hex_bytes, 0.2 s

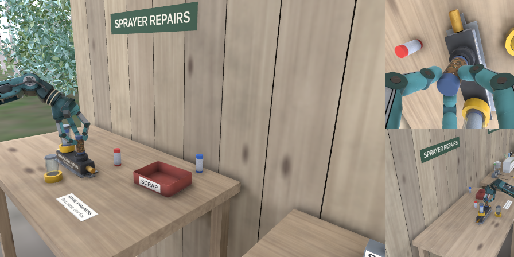R -419 318 977, 28 95 15, -96 28 5, 25, tips 0 -20 153, 18 11 153, -19 11 153. Base. Camera 452, 1 27 96, 100 -2 0

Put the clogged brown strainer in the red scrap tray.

8007FE7F2800800800F1E8008627DB78E7BC7CD8787BC7C9800800800
